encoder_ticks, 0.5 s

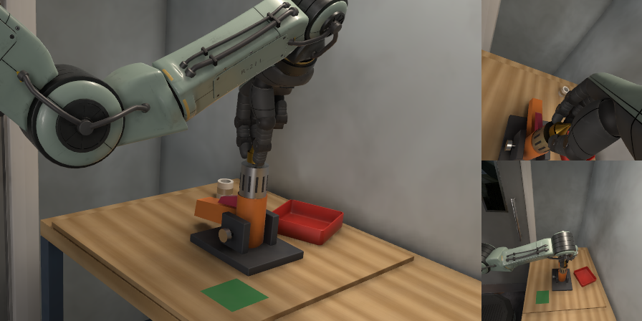R joints 13 41 78 37 -105 -62, 715 -21 182, 0 0 -100, 46 89 0, 17, tips 20 37 149, 31 73 150, 7 74 150, -14 51 67. Torso joints 729. Camera 24 -684 450, 68 68 -29, 72 -69 8
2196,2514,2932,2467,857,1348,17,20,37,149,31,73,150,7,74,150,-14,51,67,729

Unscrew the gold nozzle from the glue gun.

2195,2582,2800,2500,796,1165,19,21,36,149,31,73,149,7,75,150,-14,51,68,729
